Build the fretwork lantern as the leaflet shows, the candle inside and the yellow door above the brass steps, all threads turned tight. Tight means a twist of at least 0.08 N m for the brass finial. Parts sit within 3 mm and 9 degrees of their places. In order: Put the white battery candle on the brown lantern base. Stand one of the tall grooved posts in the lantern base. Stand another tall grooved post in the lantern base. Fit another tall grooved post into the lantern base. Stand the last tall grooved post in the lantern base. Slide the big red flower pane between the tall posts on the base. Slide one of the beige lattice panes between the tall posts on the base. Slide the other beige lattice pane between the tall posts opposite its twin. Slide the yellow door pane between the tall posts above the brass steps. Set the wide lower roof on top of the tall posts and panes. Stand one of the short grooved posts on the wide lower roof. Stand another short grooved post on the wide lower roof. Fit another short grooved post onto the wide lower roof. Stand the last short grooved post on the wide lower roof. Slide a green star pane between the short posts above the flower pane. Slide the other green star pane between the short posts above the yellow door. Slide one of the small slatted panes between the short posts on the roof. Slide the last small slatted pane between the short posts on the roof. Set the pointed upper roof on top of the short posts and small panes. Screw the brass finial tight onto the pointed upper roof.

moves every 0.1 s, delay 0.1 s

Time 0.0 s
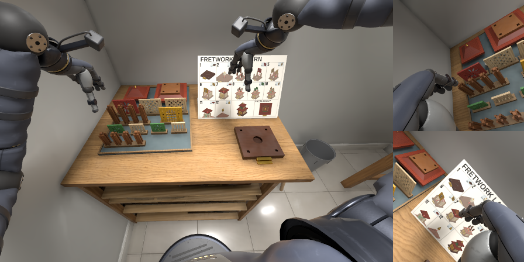C547 R536560367500600500472500596096t515488623i521606624m504606625r487607622l472604602e603498291 L424563346500600500528500404096t515512623i521394624m504394625r487393622l472396602e393572281 E484548

hold
R500498500 L500499500
R500495500e500495500 L500495500e500495500
R500490500e500490500 L500490500e500490500
R500486499e500485500 L500485499e500485500
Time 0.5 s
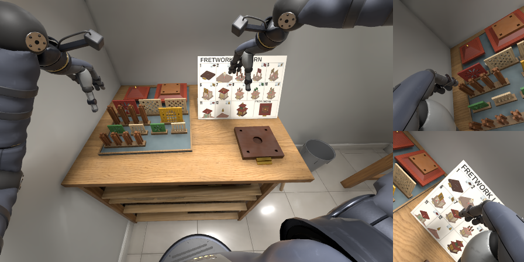C547 R536560367500600500472500596096t515488623i521606624m504606625r487607622l472604602e603499291 L424563346500600500528500404096t515512623i521394624m504394625r487393622l472396602e393573281 E484548

R500481499e500482500 L500481499e500482500
R500477500e500479500 L500477500e500478501
R500473500e500478499 L500474500e501475502
R500476500e500478499 L501476500e501477501
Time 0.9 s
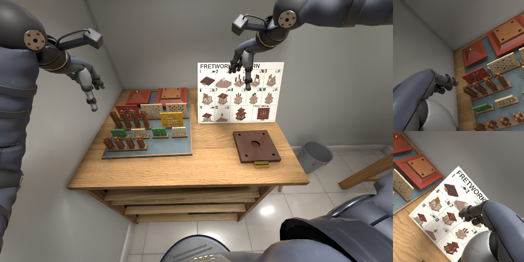C547 R536559367500600500472500596096t515488623i521606624m504606625r487607622l472604602e603499291 L424562346500600500528500404096t515512623i521394624m504394625r487393622l472396602e393573281 E484548

R500478500e500479500 L500478500e500478501
R500481500e500480500 L500480500e500480499
R500480500e500480500 L500480500e500480500
R500481499e500480500 L500481500e500481499
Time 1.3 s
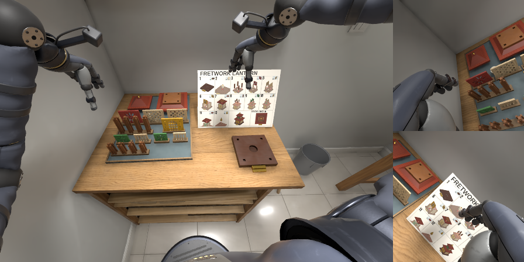C547 R536558367500600500472500596096t515488623i521606624m504606625r487607622l472604602e603499291 L424562346500600500528500404096t515512623i521394624m504394625r487393622l472396602e393572282 E484548

R500479499e500479500 L500480499e500480500
R500478500e500479500 L500478499e500479500
R500479500e500479500 L500479500e500479500
R500479500e500479500 L500479500e500479500
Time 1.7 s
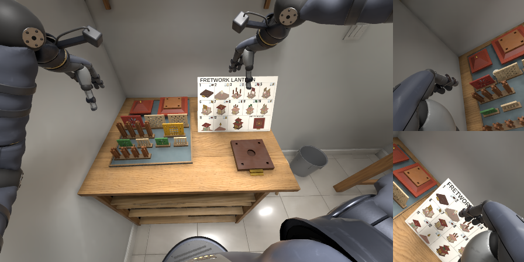C547 R536558367500600500472500596096t515488623i521606624m504606625r487607622l472604602e603499291 L424562346500600500528500404096t515512623i521394624m504394625r487393622l472396602e393572282 E484548

R500480500e500479500 L499480500e500480499
R499479500e500479500 L500479500e500479500
R500481499e500480500 L500480500e500480500
R500480500e500480500 L500479500e500480500
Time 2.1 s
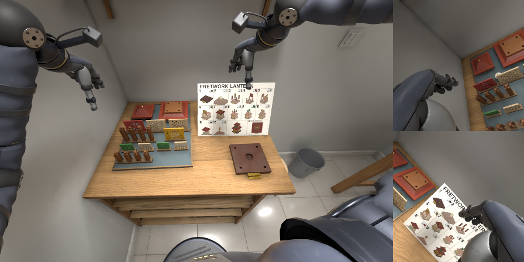C547 R536558367500600500472500596096t515488623i521606624m504606625r487607622l472604602e603499291 L424562346500600500528500404096t515512623i521394624m504394625r487393622l472396602e393572282 E484548

R500479500e500480500 L500479499e500480500
R500479500e500480500 L500479499e500480500
R500480500e500480500 L500481500e500480499
R500480500e500479500 L500480500e500480499
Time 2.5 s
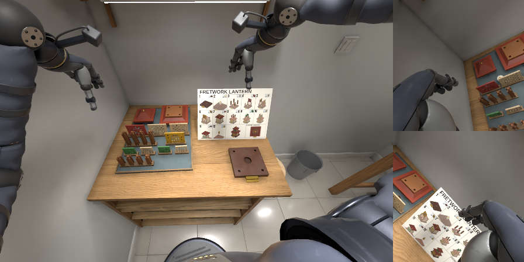C547 R536558367500600500472500596096t515488623i521606624m504606625r487607622l472604602e603499291 L424561346500600500528500404096t515512623i521394624m504394625r487393622l472396602e393572282 E484548

R500479500e500479500 L500479500e500479500
R500480499e500479500 L500479500e500479500
R500479499e500479500 L500480500e500480500
R500481500e500479500 L500482500e499481499
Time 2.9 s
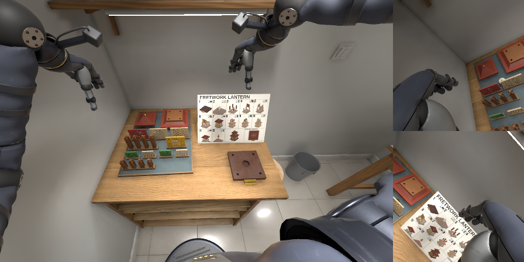C547 R536558367500600500472500596096t515488623i521606624m504606625r487607622l472604602e603499291 L424562346500600500528500404096t515512623i521394624m504394625r487393622l472396602e393572282 E484548

R500485500e500481501 L500485499e499483498
R500491500e500486501 L500490499e499489498
R500495500e500494501 L500495500
hold
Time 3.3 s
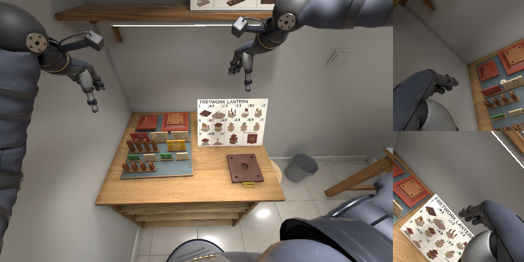C547 R536560367500600500472500596096t515488623i521606624m504606625r487607622l472604602e603499291 L424564346500600500528500404096t515512623i521394624m504394625r487393622l472396602e393573281 E484548

hold
hold
hold
hold
B500500497
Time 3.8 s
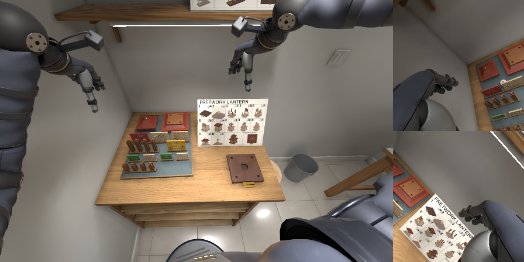C547 R536560367500600500472500596096t515488623i521606624m504606625r487607622l472604602e603498291 L424563346500600500528500404096t515512623i521394624m504394625r487393622l472396602e393572281 E484548

B500500490
R500500500 B500500480
R502500500 B500500470
B500500461
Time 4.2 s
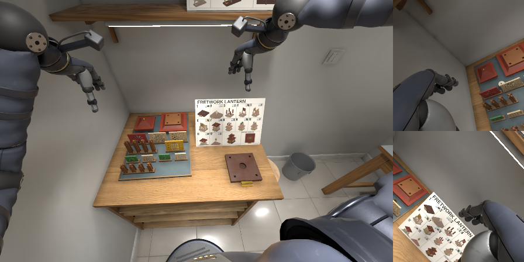C547 R536560367500600500472500596096t515488623i521606624m504606625r487607622l472604602e604498291 L424563346500600500528500404096t515512623i521394624m504394625r487393622l472396602e393572281 E484548

L503500501 B500500453
R502500499 B500500446
B500500439
B500500433
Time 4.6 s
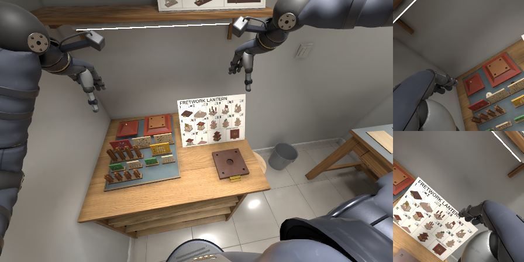C547 R536560367500600500472500596096t515488623i521606624m504606625r487607622l472604602e604499291 L424564346500600500528500404096t515512623i521394624m504394625r487393622l472396602e393572281 E484548

L501499499 B500500428
B500500424
B500500421
L501499500 B500500419
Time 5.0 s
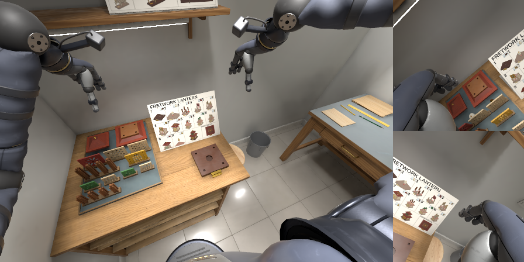C547 R536560366500600500472500596096t515488623i521606624m504606625r487607622l472604602e604499291 L424564346500600500528500404096t515512623i521394624m504394625r487393622l472396602e393572281 E484548

R501499499 B500500418
B500500417
B500500418
B500500421
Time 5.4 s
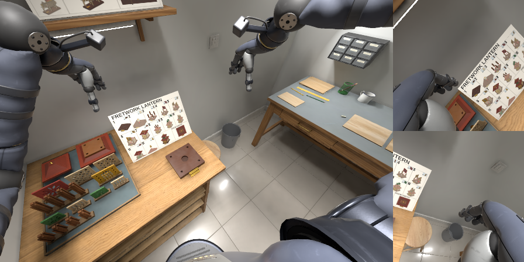C547 R536560366500600500472500596096t515488623i521606624m504606625r487607622l472604602e604499290 L425563346500600500528500404096t515512623i521394624m504394625r487393622l472396602e393572281 E484548

B500500425
B500500430
L499500499 B500500435
B500500441
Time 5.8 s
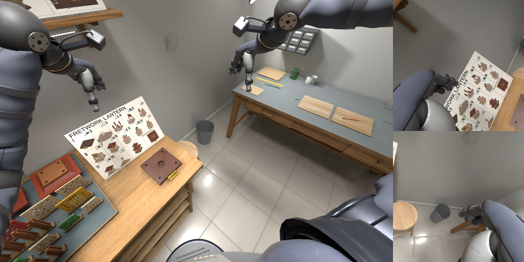C547 R536560366500600500472500596096t515488623i521606624m504606625r487607622l472604602e604499290 L424563346500600500528500404096t515512623i521394624m504394625r487393622l472396602e393572281 E484548

B500500448
R499500500 L499500499 B500500456
R498500500 L498500499 B500500465
B500500474
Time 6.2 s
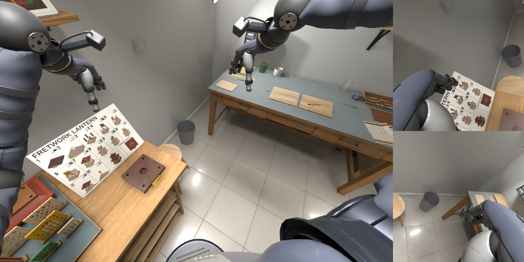C547 R536560366500600500472500596096t515488623i521606624m504606625r487607622l472604602e604499291 L424563346500600500528500404096t515512623i521394624m504394625r487393622l472396602e393572281 E484548

B500500483
R497499500 L498500499
B505500506
B514500524
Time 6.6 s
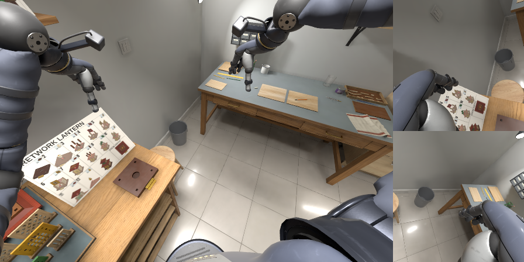C547 R536560367500600500472500596096t515488623i521606624m504606625r487607622l472604602e603499291 L424563346500600500528500404096t515512623i521394624m504394625r487393622l472396602e393572281 E484548

L497501501 B524501543
R495502505 B531502556
B534502560
L495502503 B532502554
